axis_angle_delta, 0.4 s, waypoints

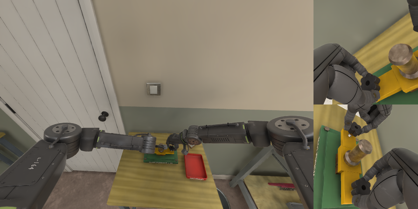R 519 -71 81, 0 0 -100, 55 83 0, 12, tips 13 23 104, 13 56 105, 6 37 53, -8 34 48, -18 34 44. L 519 54 81, 0 0 -100, -99 -15 0, 11, tips 13 -22 104, 13 -56 105, 5 -37 54, -8 -34 48, -18 -34 44. Base. Camera 142 3 671, 81 3 -59, 4 -100 0

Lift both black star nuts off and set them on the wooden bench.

right position: 0.5 0.0 1.0; rotation: -0.45 0.40 -0.80 0.1; gripper: 0.0; thumb: 0.1 1.0 -0.2; index: 0.1 -1.0 -0.3; middle: 0.0 0.0 0.0; ring: 0.0 0.0 0.0; little: 0.0 0.1 0.0
left position: -0.2 0.5 0.9; gripper: 0.0; thumb: 0.1 -1.2 -0.3; index: 0.2 1.4 -0.4; middle: 0.0 -0.1 -0.1; ring: 0.0 0.0 0.0; little: 0.0 -0.1 -0.1
base: 0.0 0.0 0.0
